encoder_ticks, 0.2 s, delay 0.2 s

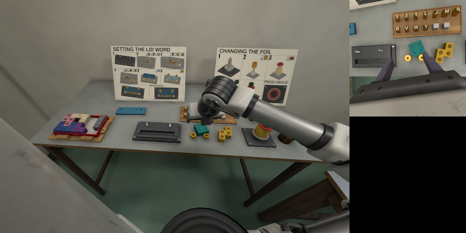R joints 55 100 -70 137 -90 77 51, 619 147 125, 39 28 -88, 58 -81 0, 76. Torso joints 534. Base. Camera 241 41 509, 62 36 -70, 50 -87 0
2671,3190,1255,3606,1026,2927,2629,76,534,0,0,2048

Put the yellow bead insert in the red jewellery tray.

2784,3179,1220,3568,986,2947,2655,76,534,0,0,2048
